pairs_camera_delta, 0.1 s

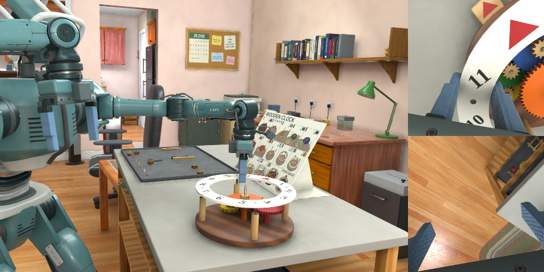R -266 7 731, 9 99 13, 36 -16 92, 110. L 118 127 1107, -3 98 17, -5 17 -98, 37. Base. Camera 424, 3 -98 -17

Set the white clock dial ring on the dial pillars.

R: position x=+0 y=+0 z=+0 | L: position x=+0 y=+5 z=+1 rotation rx=-0.3 ry=+0.0 rz=+0.0 grip=-37
